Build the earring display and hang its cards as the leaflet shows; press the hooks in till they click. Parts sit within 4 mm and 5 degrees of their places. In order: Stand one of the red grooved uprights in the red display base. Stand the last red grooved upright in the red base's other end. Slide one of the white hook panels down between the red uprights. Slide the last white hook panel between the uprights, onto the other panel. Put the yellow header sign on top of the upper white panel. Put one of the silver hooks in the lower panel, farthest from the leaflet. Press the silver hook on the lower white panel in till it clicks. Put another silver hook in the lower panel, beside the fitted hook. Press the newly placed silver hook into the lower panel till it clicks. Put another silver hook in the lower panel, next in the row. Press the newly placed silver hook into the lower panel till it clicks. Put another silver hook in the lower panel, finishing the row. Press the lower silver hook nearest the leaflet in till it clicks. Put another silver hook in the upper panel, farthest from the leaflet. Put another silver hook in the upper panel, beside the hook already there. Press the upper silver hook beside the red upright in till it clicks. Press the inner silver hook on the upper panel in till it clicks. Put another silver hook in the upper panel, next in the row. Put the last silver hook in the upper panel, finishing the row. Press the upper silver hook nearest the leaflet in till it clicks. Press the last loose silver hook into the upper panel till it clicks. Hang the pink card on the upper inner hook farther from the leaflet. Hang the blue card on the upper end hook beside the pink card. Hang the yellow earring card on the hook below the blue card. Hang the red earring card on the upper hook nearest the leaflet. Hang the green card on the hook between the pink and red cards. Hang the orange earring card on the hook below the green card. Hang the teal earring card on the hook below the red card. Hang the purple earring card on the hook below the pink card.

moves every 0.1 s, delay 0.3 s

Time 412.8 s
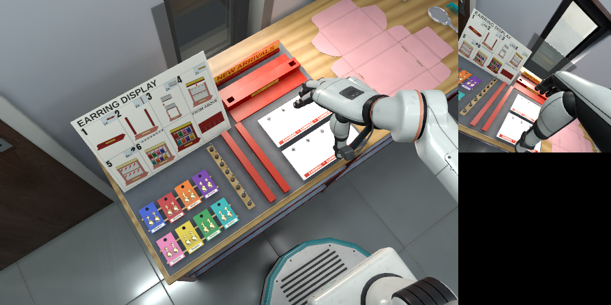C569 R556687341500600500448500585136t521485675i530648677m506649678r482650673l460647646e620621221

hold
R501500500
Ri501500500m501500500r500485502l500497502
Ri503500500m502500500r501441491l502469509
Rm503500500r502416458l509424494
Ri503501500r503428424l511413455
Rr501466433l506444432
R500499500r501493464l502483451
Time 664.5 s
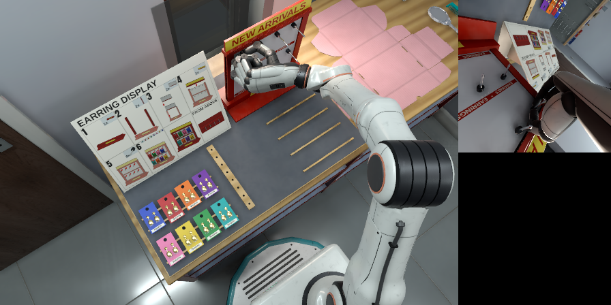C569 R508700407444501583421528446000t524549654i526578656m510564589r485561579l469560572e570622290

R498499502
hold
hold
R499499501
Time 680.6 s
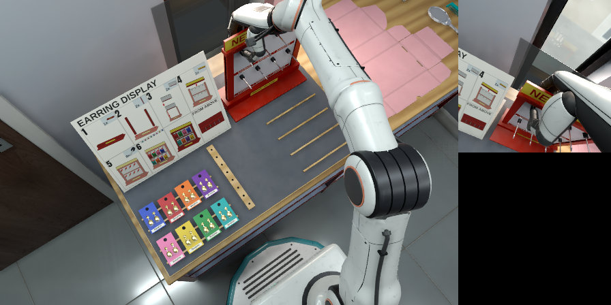C569 R510701408490599494447500585017t524549654i531588675m506589673r481589669l460634653e559621286

R501501499500501500500t500502499i498481491r502481490
Rt500504498i499485493m501486492r502482490
Rt500506497m501488494r502482489
Rm501489494
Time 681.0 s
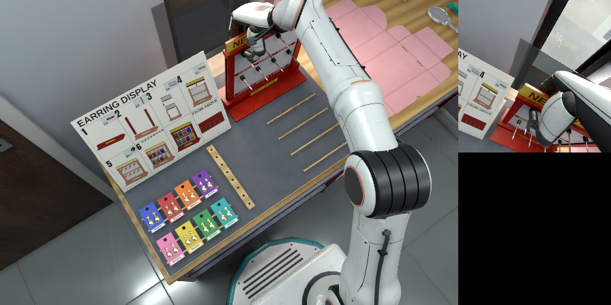C569 R510701408489599494447500585011t524546657i530578672m506579669r482579665l460633653e560621287

Ri499487494
Rr504483490
Rt500501500i500501498m500501497r500501497
Ri499510500m501511498r501510499
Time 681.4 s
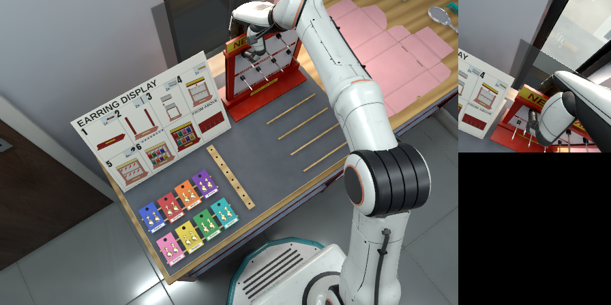C569 R510701408489599493446500584011t524545658i531577672m507578669r480577665l457633653e560621287

Ri497510499r501510498
Rt500499501i496510499m501512500r502511499
Ri499513500m500514504r499515502
Ri502510502m499508504r497513504
R500502498i503506502m499503503r497508504
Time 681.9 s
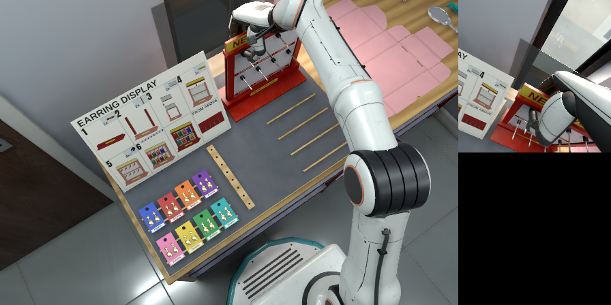C569 R510701408489599493447500585018t525548656i529586671m508587667r482586663l460634653e560621287

Ri502500501r498502502
hold
Rr499499500
hold
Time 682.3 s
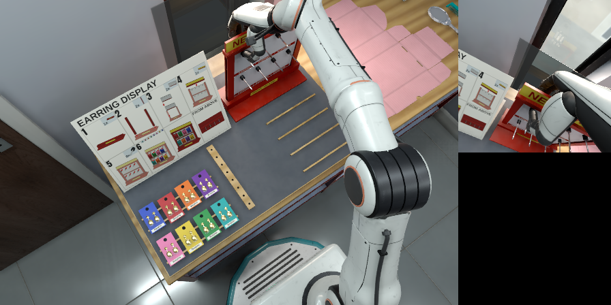C569 R510701408490599494448500585028t525547656i530597673m507597671r480600667l460634653e560621286

hold
R502498496
R505495495
R514495503
R524496512i500499503m500499503r501499502
R530499518i500495502m499497504r502498504
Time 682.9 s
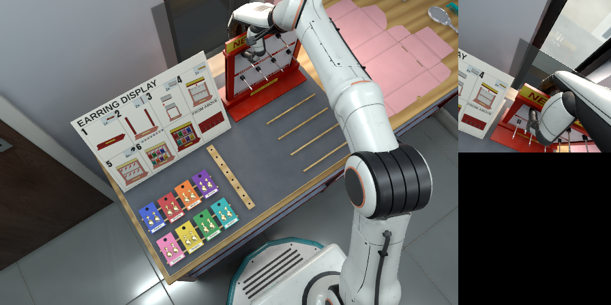C569 R511700407490599494448500585029t524546657i531596673m507596671r479599667l459633653e560620285

R528499517i499494502m499496504
R517499510i499498502m499498503r502499503
R507500503m500500502r501500502
R500502500i500502502
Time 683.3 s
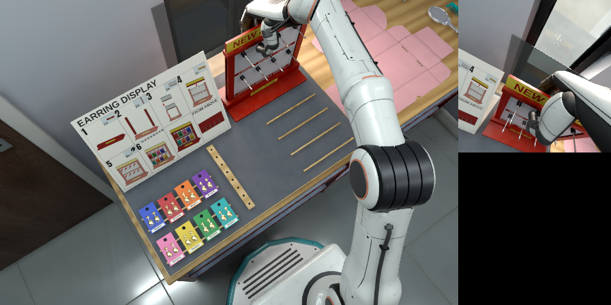C569 R522700414490599494448500585026t525545658i531592675m506594675r481598671l460633653e563623290

R499504501m500500501
R497503503
R496501505
hold
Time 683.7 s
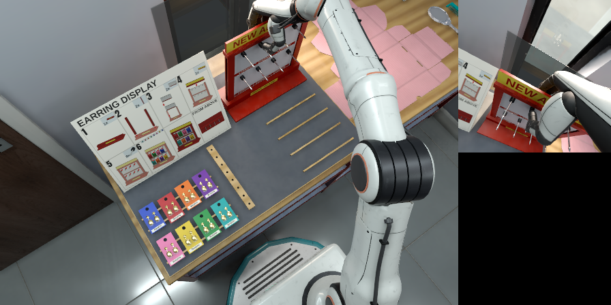C569 R523701415490599494448500585027t525545657i530593678m506594677r482598672l461634653e564624292

hold
hold
hold
Ri500486498m500485498r499490502
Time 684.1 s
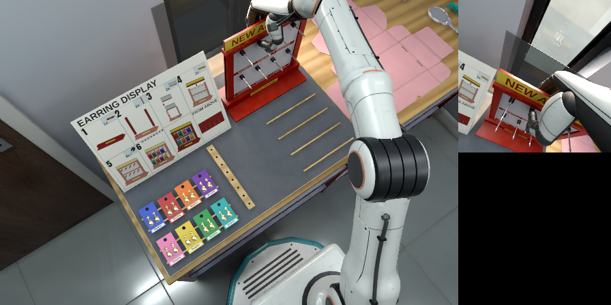C569 R523701417490599494448500585027t525545657i530593678m506594678r482598672l461634653e563626293

Ri500479493m501480491r500479493
Ri500479492m501480490r501479493
R499501499i499480491m501481489r502480491
Ri499480490m501482488r502482490
Ri498481489m501482488r502482489
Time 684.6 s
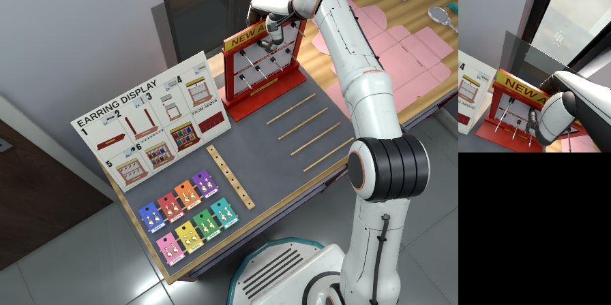C569 R523701417490599494448500585014t525544658i530579674m506580674r482583670l460633653e563626293

R500503498t500505498i497483490m499482487r503482489
Rt500508497m498486490r503483488
Rt501509496i497488494m502487491r502483488
Rt500510495m501488492r500483488
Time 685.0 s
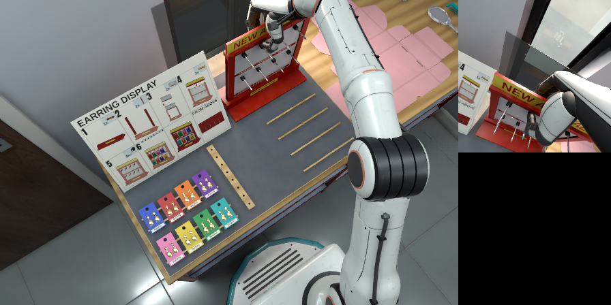C569 R522700417490599494447500585010t524538660i532569670m507571667r483571663l459633653e563626294

Rt501511495i498489494
hold
Rt500500499i500501502m500500501r499504503
Rt500499499i499511501m499513502r500514504
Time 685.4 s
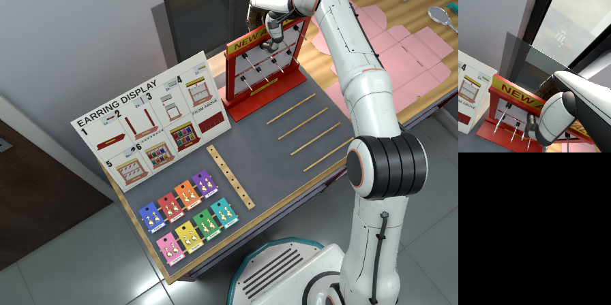C569 R522700417490599493446500584010t524537661i530568669m506569667r483568662l460633653e563626295

Ri498510500m501512501r502514504
Ri498510500m502512500r502514503
R500503498i499514503m500515504r500515503
Ri502517504m497517505r498515502
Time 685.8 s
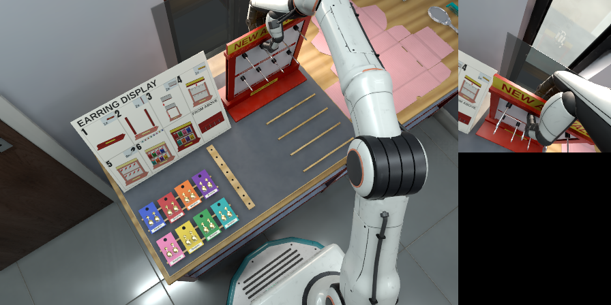C569 R522700417490599493447500585015t524538659i530574671m504576669r483576665l459634652e563626294

Ri503517504m496514505r497515502
Rr498510501
Rm499501501
Rr499502500
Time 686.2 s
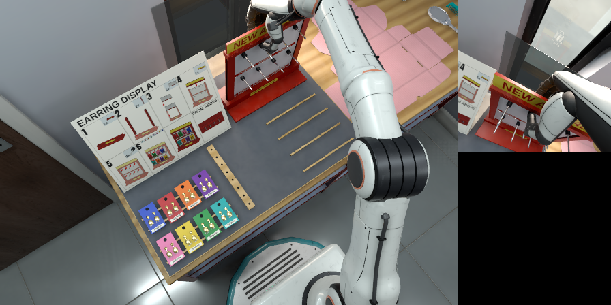C569 R522700417490599494448500585033t524539659i530592674m504595673r483595669l461634652e563626294

hold
hold
R500502499
R499501500
R498499502
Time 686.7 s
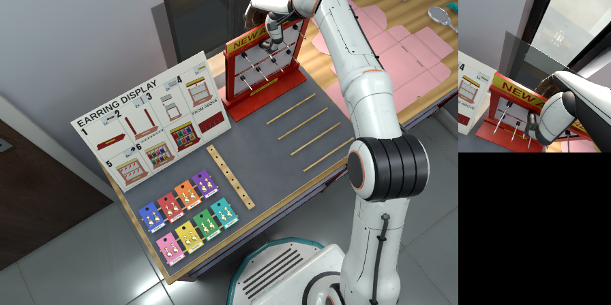C569 R522700417490599494448500585038t524539659i532599675m502598674r481602669l461634653e563626294

R497498503
R497498504
R496498505
R496498505
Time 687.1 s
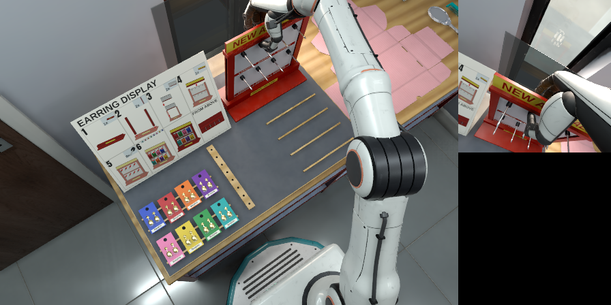C569 R522700419490599494448500585039t524538660i532599675m502598674r481602669l461634653e563627295

R498498503
R500499500
R500500498
R501500497
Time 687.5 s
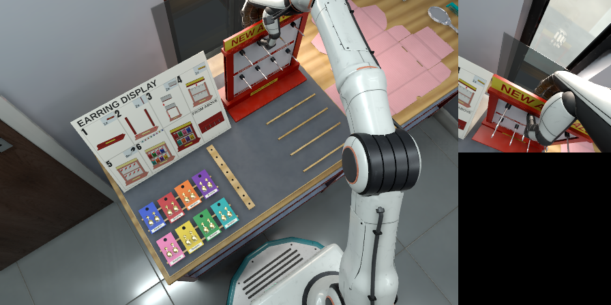C569 R520699421490599494448500585042t524535662i532599675m502598674r481602669l460634653e562629297

R502500496
R502499496
R502499496
R502499496
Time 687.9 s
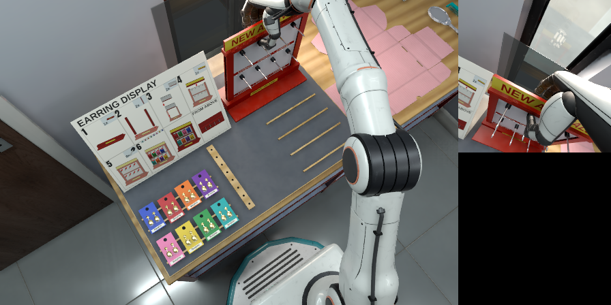C569 R521699420490599494448500585041t524536661i532599675m502598674r481602669l460634653e562628296

R502499496
hold
R501499497
R502499496
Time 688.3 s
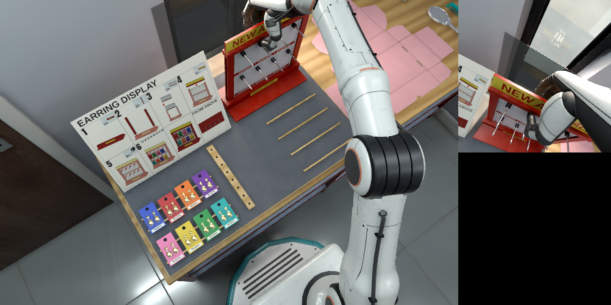C569 R522699419490599494448500585040t524537661i532599675m502598674r481602669l460634653e563627295

R502497495
R503492495501499499500m501500501r500500501
R503485495i499500502m502500502r501501502
R501474495502497498500m503500502r501501503
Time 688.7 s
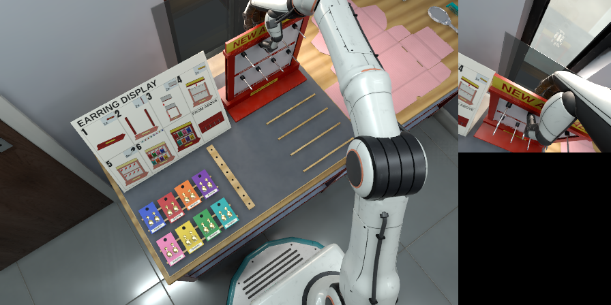C569 R522699418490599494448500585040t524537661i532599675m502598674r481602669l460634653e563626294

R500464496503495496500m502500502
R499458496504494495500i499499501
R498460497503494495500m501500501
R498470498502495496500
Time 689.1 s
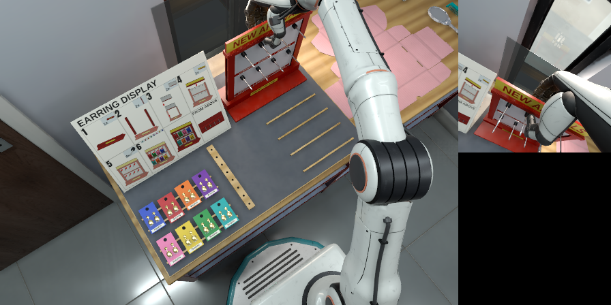C569 R523689416493600497444499583040t524537661i531599677m505598677r482604672l461634653e563624291

R499482499502497497500
R501492499
hold
hold
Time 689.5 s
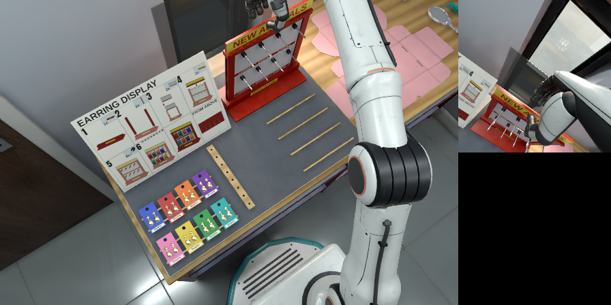C569 R523676416500600501438499579040t524537661i530598678m506599678r482603672l461634653e562623291

hold
hold
R500499498 B498507500
B496519500
B493533500
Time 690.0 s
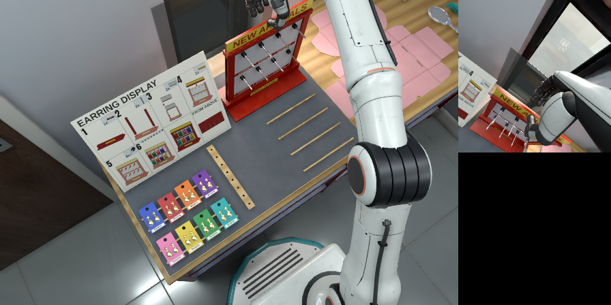C569 R523675416500600501438499579040t524537661i530598678m506599678r482603672l461634653e562623291

B490544500
B487553500
B486558500
B486560500
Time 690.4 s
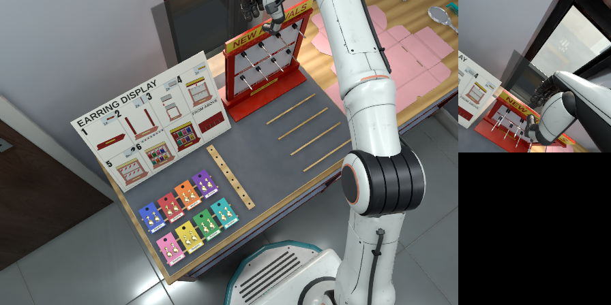C569 R516675409499600501438499579040t524537661i530598678m506599678r482603672l461634653e553623281

B487558500
B488552500
B490545500
B492535500
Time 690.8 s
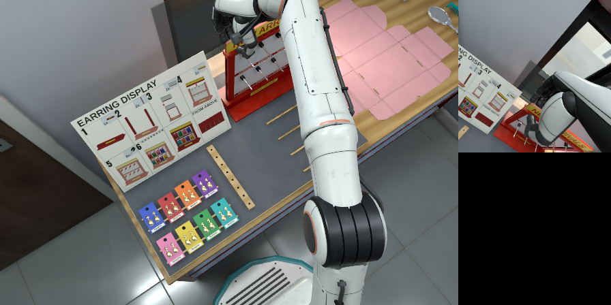C569 R498675389500600501438499579040t524537661i530598678m506599678r482603672l461634653e536623262

B495521500
B498508500
hold
hold
